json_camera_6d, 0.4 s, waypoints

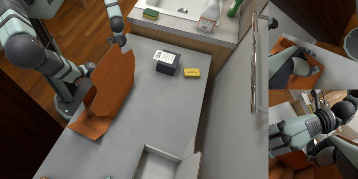R -70 -103 865, 44 38 82, 56 -83 8, 0, tips 13 33 104, 17 44 106, 4 43 106, -11 45 102. L -143 -110 941, 2 43 90, 66 -68 32, 17, tips 12 -32 105, 23 -76 104, 5 -48 102, -9 -43 95. Base. Camera 773, 0 -54 -84
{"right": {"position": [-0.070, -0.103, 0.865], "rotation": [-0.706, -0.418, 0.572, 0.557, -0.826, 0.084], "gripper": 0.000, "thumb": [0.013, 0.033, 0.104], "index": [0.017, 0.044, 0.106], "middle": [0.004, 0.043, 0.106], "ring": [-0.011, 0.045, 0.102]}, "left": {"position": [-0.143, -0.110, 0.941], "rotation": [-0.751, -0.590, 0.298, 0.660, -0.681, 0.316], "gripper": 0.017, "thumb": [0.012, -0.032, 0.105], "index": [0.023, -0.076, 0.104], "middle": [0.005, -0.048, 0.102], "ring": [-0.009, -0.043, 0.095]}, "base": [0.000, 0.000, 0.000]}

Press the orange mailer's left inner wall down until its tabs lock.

{"right": {"position": [-0.070, -0.095, 0.874], "rotation": [-0.706, -0.418, 0.572, 0.556, -0.827, 0.083], "gripper": 0.000, "thumb": [0.014, 0.044, 0.101], "index": [0.017, 0.035, 0.103], "middle": [0.004, 0.038, 0.104], "ring": [-0.011, 0.039, 0.102]}, "left": {"position": [-0.144, -0.107, 0.945], "rotation": [-0.748, -0.592, 0.300, 0.663, -0.682, 0.308], "gripper": 0.002, "thumb": [0.007, -0.054, 0.095], "index": [0.022, -0.076, 0.104], "middle": [0.005, -0.041, 0.098], "ring": [-0.009, -0.036, 0.090]}, "base": [0.000, 0.000, 0.000]}
